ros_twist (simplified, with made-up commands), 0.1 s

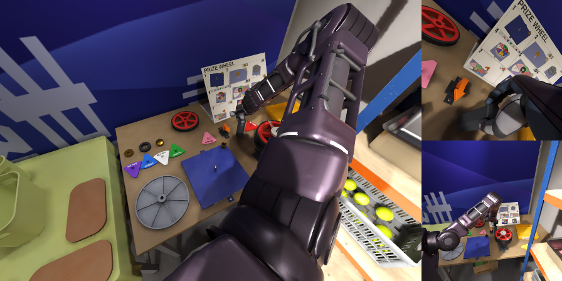R 357 -552 140, -9 -6 -99, 79 -61 -3, 24, tips 12 21 104, 20 55 105, 6 60 105, -9 36 47, -18 35 42. Base. Head -48 50. Camera 102 -61 638, 43 -48 -77, -74 -67 0

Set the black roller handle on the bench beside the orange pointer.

twist: {linear: {x: -0.004, y: -0.003, z: -0.083}, angular: {x: 0.00, y: 0.00, z: 0.00}}
gripper: {position: 0.009}
thumb: {thumb_x: 0.000, thumb_y: 0.000, thumb_z: 0.000}
index: {index_x: 0.000, index_y: 0.000, index_z: 0.000}
middle: {middle_x: 0.000, middle_y: 0.000, middle_z: 0.000}
ring: {ring_x: 0.000, ring_y: 0.000, ring_z: 0.000}
little: {little_x: 0.000, little_y: 0.000, little_z: 0.000}
cmd_vel: {linear: {x: 0.000, y: 0.000}, angular: {z: 0.00}}
head: {pan: 0.00, tilt: 0.00}
